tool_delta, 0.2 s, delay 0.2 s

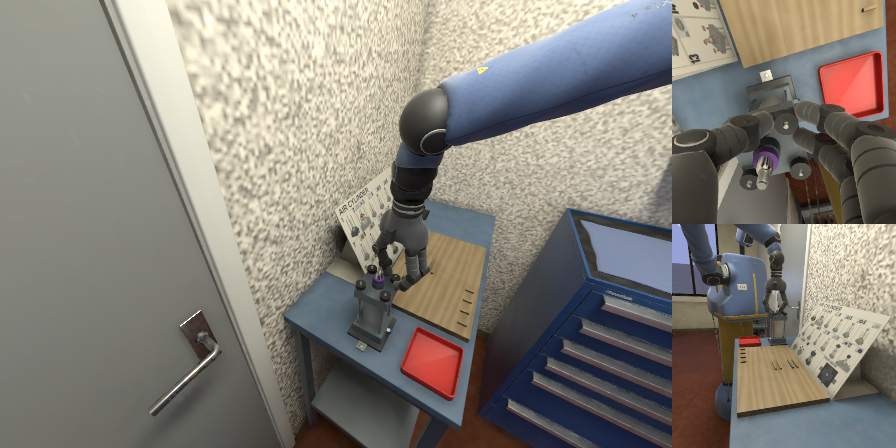R 141 423 415, 1 100 0, 62 0 -79, 20, tips 0 -22 176, 15 21 178, -15 20 178. Base. Camera 619, 0 55 83, 100 0 0

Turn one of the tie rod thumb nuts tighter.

R500500500500500500480t500512496i500488497m500489497
